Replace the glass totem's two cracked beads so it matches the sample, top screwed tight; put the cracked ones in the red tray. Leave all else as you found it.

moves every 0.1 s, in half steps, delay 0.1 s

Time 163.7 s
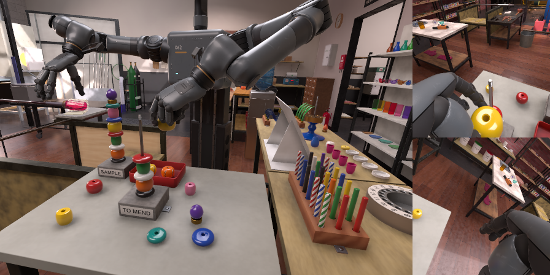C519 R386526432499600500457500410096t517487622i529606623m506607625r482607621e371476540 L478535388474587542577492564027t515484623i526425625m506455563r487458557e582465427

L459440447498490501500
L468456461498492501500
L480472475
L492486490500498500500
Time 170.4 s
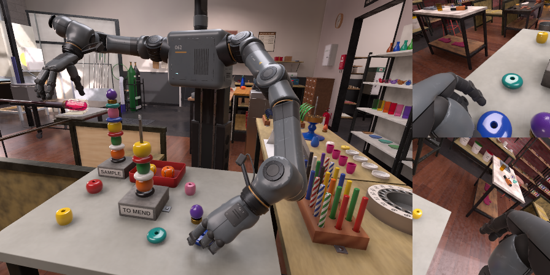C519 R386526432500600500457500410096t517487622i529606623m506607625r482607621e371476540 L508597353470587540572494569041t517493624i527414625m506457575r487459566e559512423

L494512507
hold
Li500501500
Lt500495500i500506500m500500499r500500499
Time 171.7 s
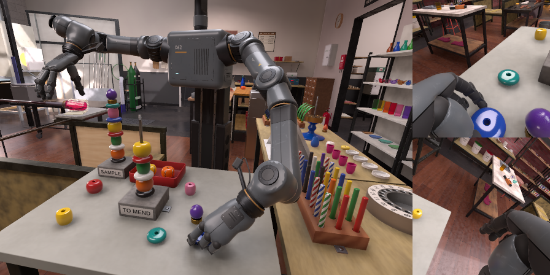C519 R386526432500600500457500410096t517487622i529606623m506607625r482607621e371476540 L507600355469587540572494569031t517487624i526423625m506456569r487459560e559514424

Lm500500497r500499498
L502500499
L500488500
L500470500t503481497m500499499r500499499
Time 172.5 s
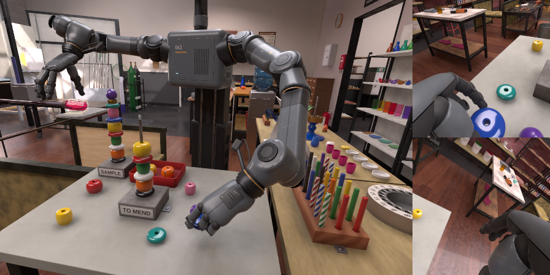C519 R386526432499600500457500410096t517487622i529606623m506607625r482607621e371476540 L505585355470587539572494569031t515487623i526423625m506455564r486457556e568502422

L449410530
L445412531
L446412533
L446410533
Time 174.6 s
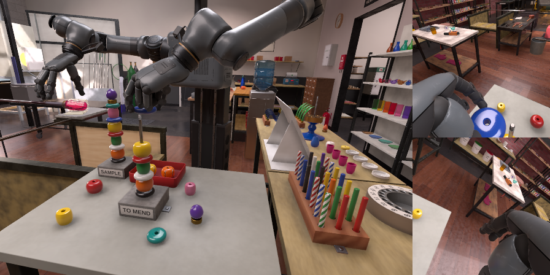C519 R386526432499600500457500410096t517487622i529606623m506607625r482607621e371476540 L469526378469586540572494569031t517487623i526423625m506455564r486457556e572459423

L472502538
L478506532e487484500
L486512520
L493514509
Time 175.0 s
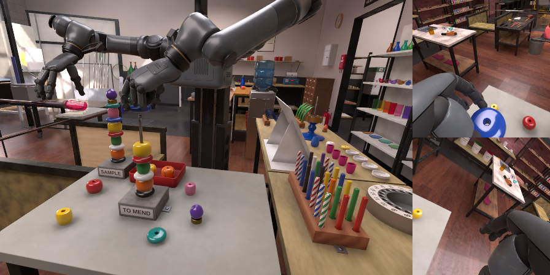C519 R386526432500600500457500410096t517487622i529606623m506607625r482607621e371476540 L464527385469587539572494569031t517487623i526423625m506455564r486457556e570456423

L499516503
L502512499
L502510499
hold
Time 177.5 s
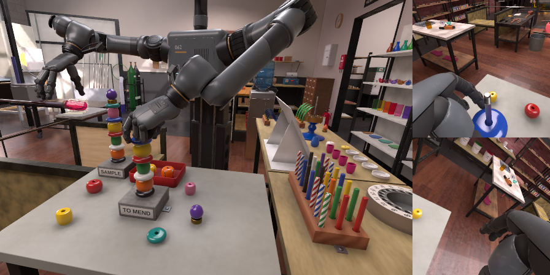C519 R386526432500600500457500410096t517487622i529606623m506607625r482607621e371476540 L464547385469586540572494569035t517490624i526421625m506455564r486457556e567466419

L556508462t500504500m500501506r500501505
L569532474501500497500m500501507r500503506
L573554494t499500500m500501507r500502506
L571566508m500500505r500501505
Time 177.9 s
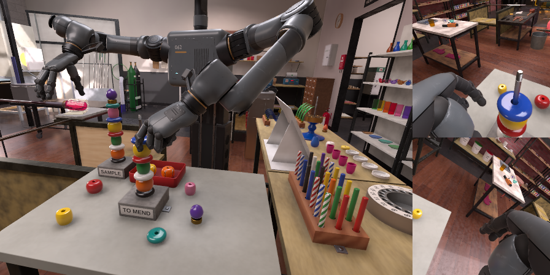C519 R386526432500600500457500410096t517487622i529606623m506607625r482607621e371476540 L476552378470587540572493569041t517494624i527415625m506457570r487460562e572469421

L568568517m500500504r500500504
L560572529
L550574541502500499500
L539572552
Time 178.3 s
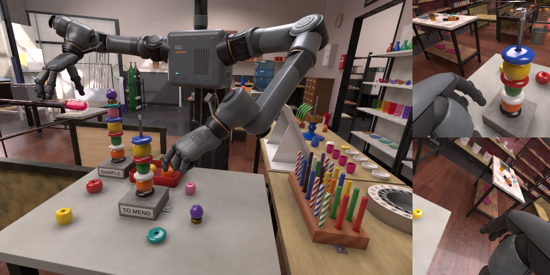C519 R386526432500600500457500410096t517487622i529606623m506607625r482607621e371476540 L490567383470587540572493569041t517493624i527415625m506457575r487460566e581477425

L529570562501500497500
L524566564
L520558559
L514542544
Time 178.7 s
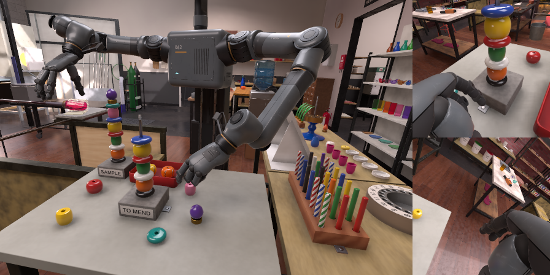C519 R386526432500600500457500410096t517487622i529606623m506607625r482607621e371476540 L497582395471587541572492569041t516493624i527415625m506457575r487460566e587484429

L508526527
L502514512
hold
hold
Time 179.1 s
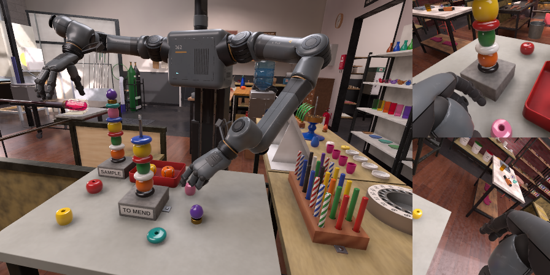C519 R386526432499600500457500410096t517487622i529606623m506607625r482607621e371476540 L498587400471587541572492569041t516493624i527415625m506457575r487460566e590489432

L500498500
L501500502t501499500i500503500
L496510506t500493500i499505500
L492524512t500491500
L489534517t500497500i500505500
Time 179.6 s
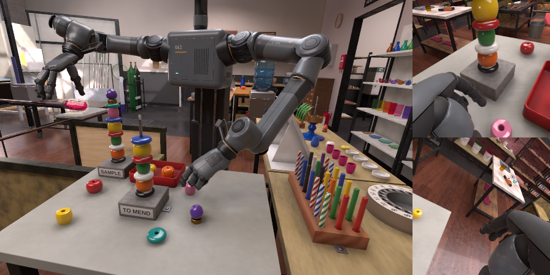C519 R386526432499600500457500410096t517487622i529606623m506607625r482607621e371476540 L498588401471587541572492569038t517492624i527417625m506457575r487460566e590490432

L488540519t500499500i500504500
L489536517t500499500
L492526512
L496512506t500499500i500502500
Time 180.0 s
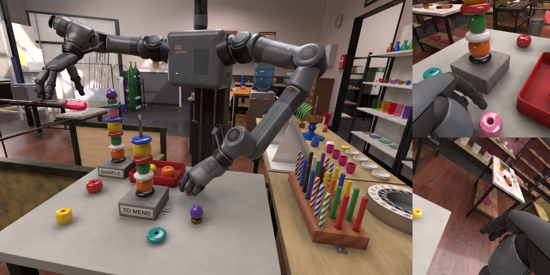C519 R386526432500600500457500410096t517487622i529606623m506607625r482607621e371476540 L495595404471587541572492569031t517487624i526422625m506457575r487460566e588496432

Lt500493499i499509499m500500499r500500499
Lt500498500i500502500m500499500r500500501
Li500498500
L500500500t500499500i500501500m500500501r500500501
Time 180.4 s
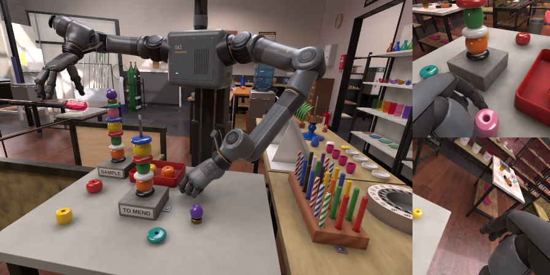C519 R386526432499600500457500410096t517487622i529606623m506607625r482607621e371476540 L495597405471587541572492569023t517482623i526428624m506456574r487460566e588498432

Lt500496500i500504500
Lt500495500
Lt500496500i500504500
Lt500498500i500502500
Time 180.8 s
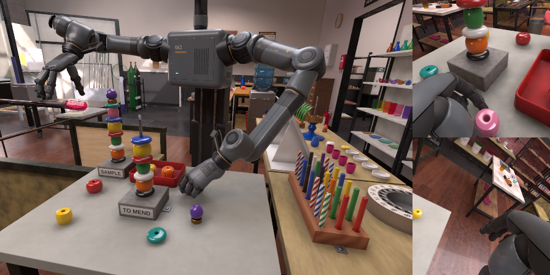C519 R386526432499600500457500410096t517487622i529606623m506607625r482607621e371476540 L495597405471587541572492569021t517481623i526429625m506456575r487460567e588498432

Lt501491499i499509498m500500497r500500498
Lt502483496i499516495r500500497
Lt502481495i499518494m500500497
L500498500t502480495i498519494m500500497r500500497
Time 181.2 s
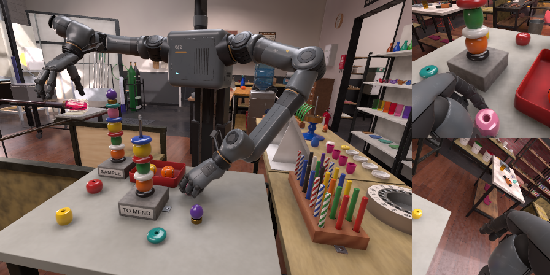C519 R386526432499600500457500410096t517487622i529606623m506607625r482607621e371476540 L495597405471587541572492569019t516479623i526430625m506456573r487460566e588498432

L500486500m500500497r500500497
L500468500t504481496m500500497r500500497
L497440499m500500497r500500497
L496416495
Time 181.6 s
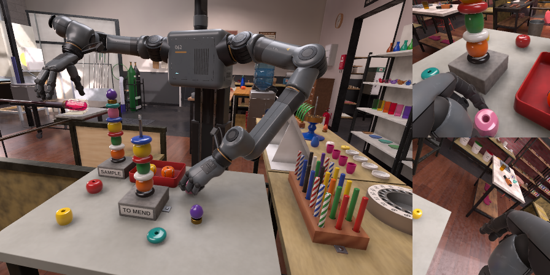C519 R386526432499600500457500410096t517487622i529606623m506607625r482607621e371476540 L495594405471587541572492569018t514478623i526431624m506456570r487460562e588495432

L489402489t505481496m500500497r500500497
L485398482
L481398477m500500497r500499498
L478400474
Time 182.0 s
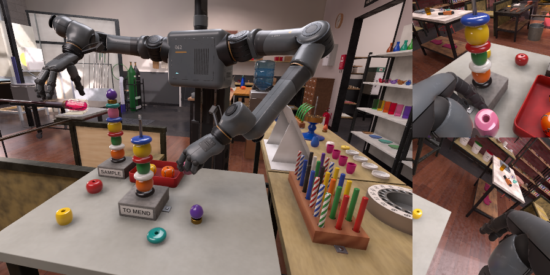C519 R386526432499600500457500410096t517487622i529606623m506607625r482607621e371476540 L493574403471587540572492569018t515478623i526431624m506456566r487460559e589478430

L471400468e484438497
L467402463t505481496m500499499r500499499
L462408456
L457414452
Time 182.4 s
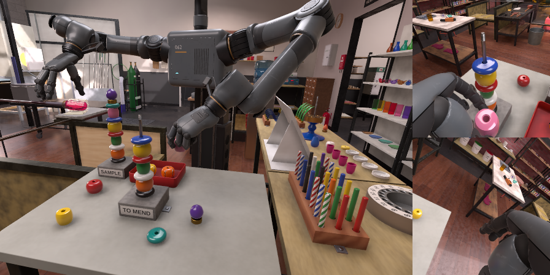C519 R386526432499600500457500410096t517487622i529606623m506607625r482607621e371476540 L488555398471587540572492569018t515478623i526431624m506456564r487459558e585464430

L453420447
L449422444
L451424448
L457430452
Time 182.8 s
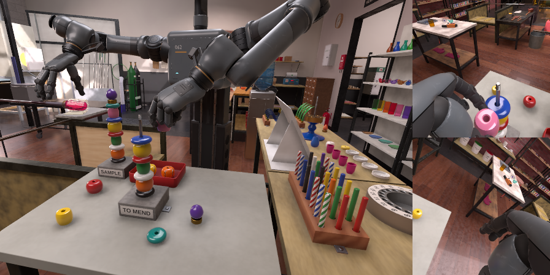C519 R386526432499600500457500410096t517487622i529606623m506607625r482607621e371476540 L477535386471587541572491569018t516478623i526431624m506455564r487458557e577456426

L468448465
L481466477
L491484488
hold
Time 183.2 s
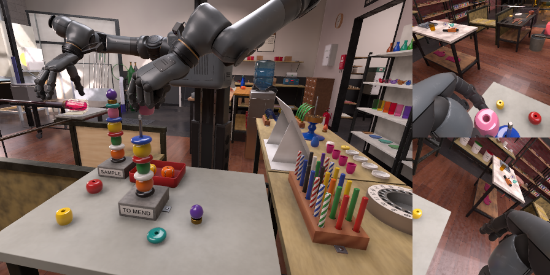C519 R386526432500600500457500410096t517487622i529606623m506607625r482607621e371476540 L470524378472587541572491569018t516478623i526431624m506455564r487458557e570453424

hold
hold
hold
L493500511
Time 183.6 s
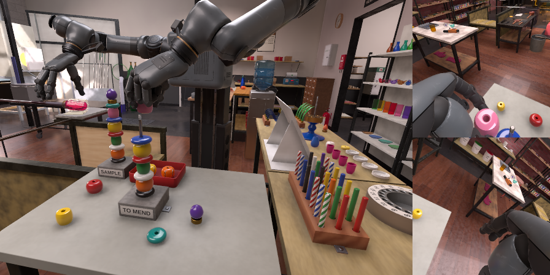C519 R386526432499600500457500410096t517487622i529606623m506607625r482607621e371476540 L469523377471587541572492569018t516478623i526431624m506455564r487458557e569453424

L486500520
L478500532
L473502538
L477508534t505481495r500499499
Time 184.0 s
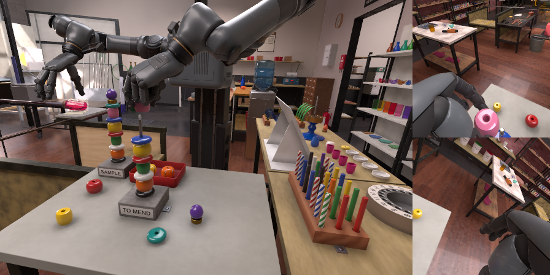C519 R386526432499600500457500410096t517487622i529606623m506607625r482607621e371476540 L466524382471587541572492569018t516478623i526431624m506455564r487458557e569452424

L487514522
L495516508
L499516503
L500512500
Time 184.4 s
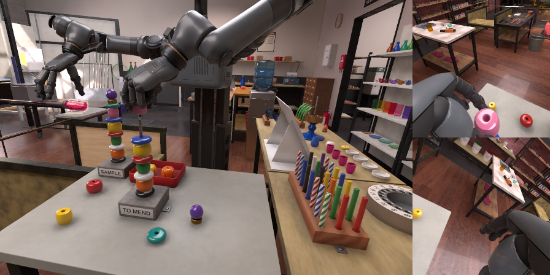C519 R386526432500600500457500410096t517487622i529606623m506607625r482607621e371476540 L463526386471587541572491569018t516478623i526431624m506455564r486457556e567451423

L500508500
L500504500
hold
hold
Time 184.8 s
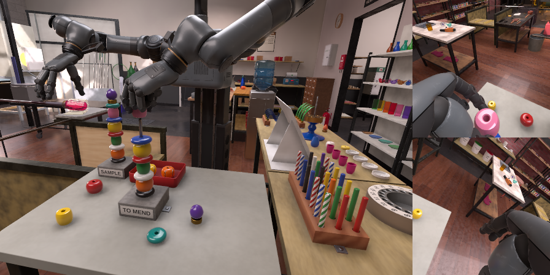C519 R386526432500600500457500410096t517487622i529606623m506607625r482607621e371476540 L463528386471587541572492569018t516478623i526431624m506455564r486457556e567452423

L502510499
L502522499
L501540502
L498552501
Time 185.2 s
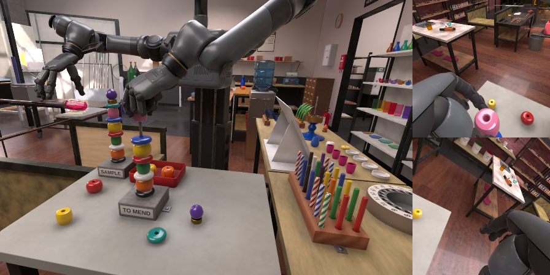C519 R386526432499600500457500410096t517487622i529606623m506607625r482607621e371476540 L463532386471587541572492569019t516478623i526431624m506455564r486457556e567454422

L500548500
L500534500
L500520500
L501512502
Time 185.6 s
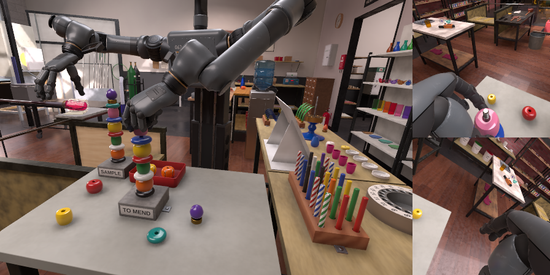C519 R386526432499600500457500410096t517487622i529606623m506607625r482607621e371476540 L463541386471587541572491569019t516478623i526431624m506455564r486457556e566459420

L501506502
hold
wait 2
Lt504485497i499514496
L500498500t501495499i499505499
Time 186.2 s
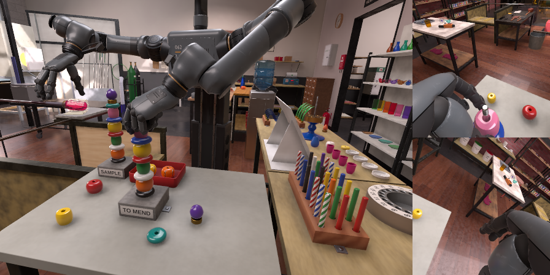C519 R386526432499600500457500410096t517487622i529606623m506607625r482607621e371476540 L463542386471587541572492569019t517478623i526431624m506455564r486457556e566460420

Lt500501500i500499500
L502496499t500501500i500499500
L507492491t500502500i500498500
L516492479t500502500i500498500
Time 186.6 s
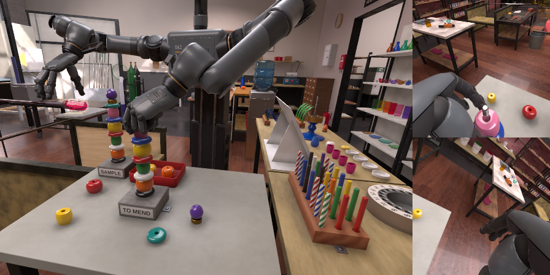C519 R386526432500600500457500410096t517487622i529606623m506607625r482607621e371476540 L463542386471587541572492569021t517480623i526429625m506455564r486457556e566460420

L530500459500498500500t500506500i500495500m500500502r500501502
L540516442500496500500t500508500i501491500m500501505r500501505
L538546441500496500500t500507500m500500506r500503506
L530574448499494503500m500500506r500502507
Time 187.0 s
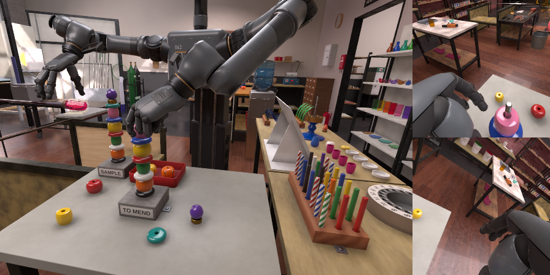C519 R386526432500600500457500410096t517487622i529606623m506607625r482607621e371476540 L469542378471587540571492570029t517485623i526424625m506456566r487458558e567463420

L524588455499492503500m500500506r500501505
L523588457498490501500r500500504
L523586457498490501500m500500503
L524588457498490501500
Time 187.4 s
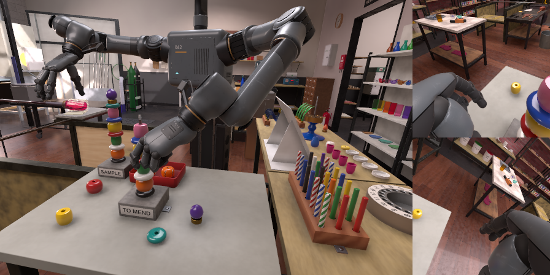C519 R386526432499600500457500410096t517487622i529606623m506607625r482607621e371476540 L474557368468586539568492573035t516489623i527419625m506456573r487460565e566476418

L524588457498492501500m500500501
L523588457498492501500
L521584458498492501500
L518574463497492499500
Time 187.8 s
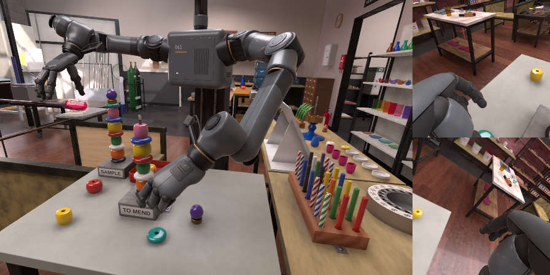C519 R386526432499600500457500410096t517487622i529606623m506607625r482607621e371476540 L479576359465586536564493577035t516489623i527419625m506456575r487460566e561493417

L514554474497494499500
L509534484498496501500
L505514492
L501504497
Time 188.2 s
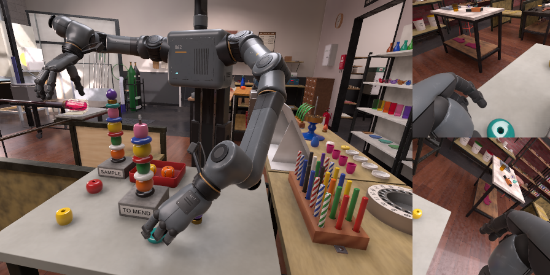C519 R386526432499600500457500410096t517487622i529606623m506607625r482607621e371476540 L482591351463586534560494580035t516489623i527419625m506456575r487460566e554505419

hold
hold
L496508506
L492518512
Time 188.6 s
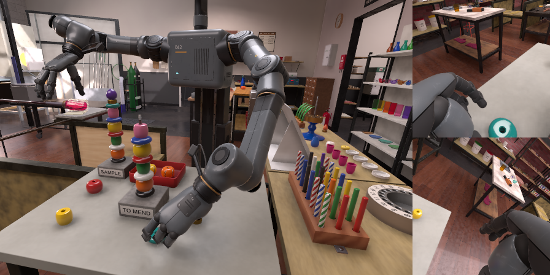C519 R386526432499600500457500410096t517487622i529606623m506607625r482607621e371476540 L482591351463587534559494580035t516489623i527419625m506456575r487460566e554506419

L485528518
L485532518
L487530516
L489522511
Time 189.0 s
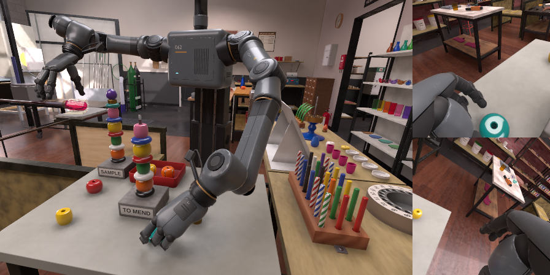C519 R386526432499600500457500410096t517487622i529606623m506607625r482607621e371476540 L480597354463587534559494580035t516489623i527419625m506456575r487460566e552509421

L495512504
hold
hold
hold
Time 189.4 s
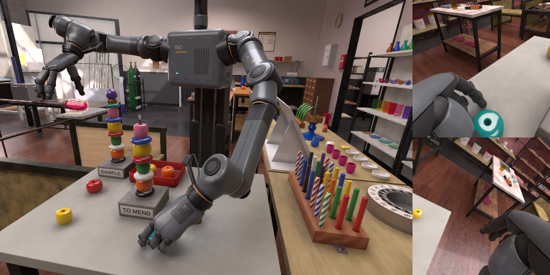C519 R386526432499600500457500410096t517487622i529606623m506607625r482607621e371476540 L478599355463587534559494580035t517489623i527419625m506456575r487460566e551511421

Lt500495500i500505500
hold
Li500505500
Lt500495500i500505500
hold
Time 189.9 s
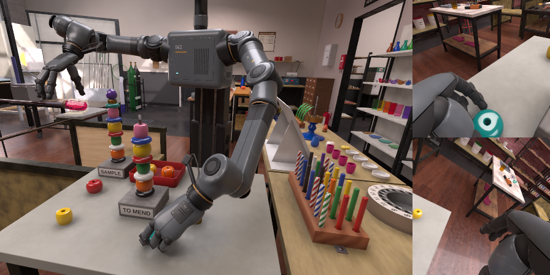C519 R386526432499600500457500410096t517487622i529606623m506607625r482607621e371476540 L478599355463587534559494580031t517487623i526424625m506456575r487460566e551511421

Lt500496500i500504500
Lt499500500i500499500
Lt500492499i500506499m500500499
Lt500485498i499513497m500500497r500500497
Lt501479497i499519496
L501496502m500500497r500500497
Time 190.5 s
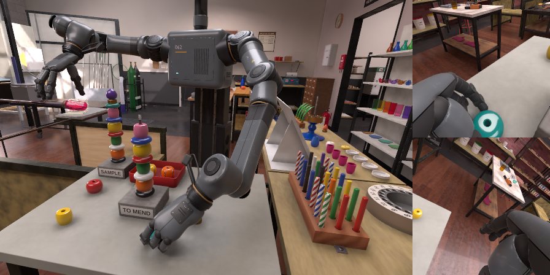C519 R386526432499600500457500410096t517487622i529606623m506607625r482607621e371476540 L478599355463587534559494580027t517486623i526428624m506456574r487460566e551511421

L500484500t501478496i498518495m500500497r500500497
L499458498i498519495m500500497r500500497
L500430500t504483498i499516496m500500497r500500497
L502410499500502500500t505485498i499515496m500500497r500500497
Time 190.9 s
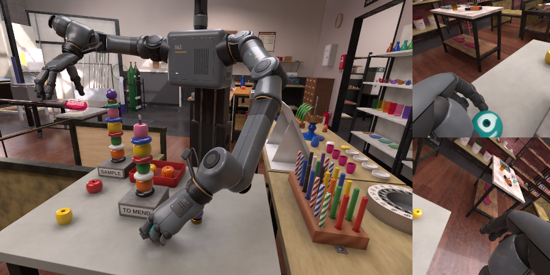C519 R386526432500600500457500410096t517487622i529606623m506607625r482607621e371476540 L478596355463587534559494580025t515484623i526428625m506456570r487460561e554507420

L500402500500504500500t505483498i499517496m500500497
L498398501500506500500t504481497i499518495m500500497r500499498
L498398501502508499500t503479497i498519495m500500497
L496400506502508499500r500499499
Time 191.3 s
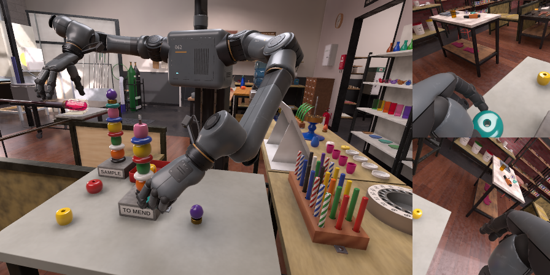C519 R386526432500600500457500410096t517487622i529606623m506607625r482607621e371476540 L478572355464587534562495579026t516484623i526428625m506456566r487459558e561491417

L493400515501508502500m500499498r500499499
L489402528501508502500
L484406538502508499500
L480412548502508499500t504480496i498520494r500499499
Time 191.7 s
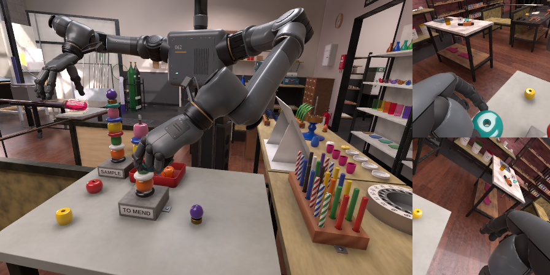C519 R386526432500600500457500410096t517487622i529606623m506607625r482607621e371476540 L476551360466587536566495575026t516484624i526428625m506455563r487458557e566476417

L477416553500508500500
L476422556500508500500
L478426555502508499500
L483438545502508499500
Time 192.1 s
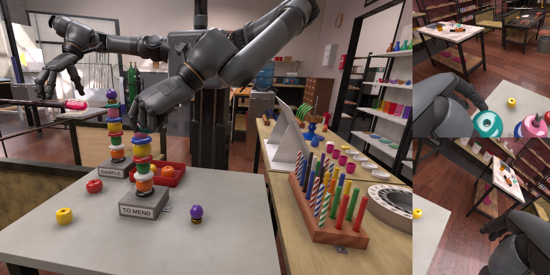C519 R386526432500600500457500410096t517487622i529606623m506607625r482607621e371476540 L472534371468587538570495571026t516484624i526428625m506455563r486457556e569462421

L488456530
L493478515t505480496
L496492506
hold
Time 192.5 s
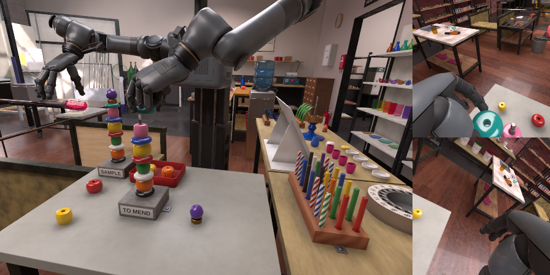C519 R386526432500600500457500410096t517487622i529606623m506607625r482607621e371476540 L470526377470587539572494569026t516484624i526428625m506455563r486457556e571456423

hold
hold
L495500508
L486500520
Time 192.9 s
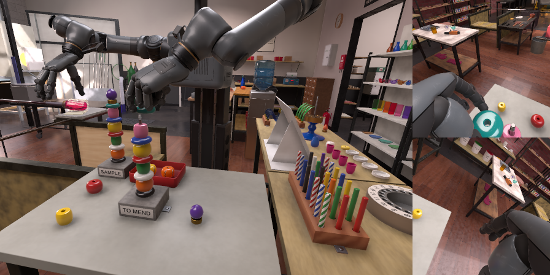C519 R386526432499600500457500410096t517487622i529606623m506607625r482607621e371476540 L469526377470587539572494569026t517484624i526428625m506455563r486457556e571455423

L476500532
L471502536
L477508530t504483497i498517495
L486514520t504489499i499511498
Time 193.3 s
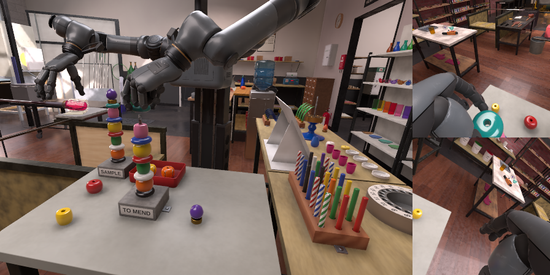C519 R386526432499600500457500410096t517487622i529606623m506607625r482607621e371476540 L464526384470587539572494569026t517484624i526428625m506455563r486457556e569454423

L495516508t504491499i499509498
L501516502t503491499
L502512499t501490499
L500508500
